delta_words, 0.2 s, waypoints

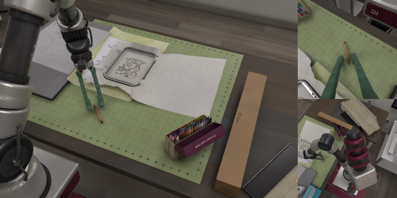R -190 779 707, 19 89 -42, -91 -1 -42, 24. Camera 808, 0 73 68, 100 0 0

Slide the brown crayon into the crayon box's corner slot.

R right 1 down 7 tipaway 0
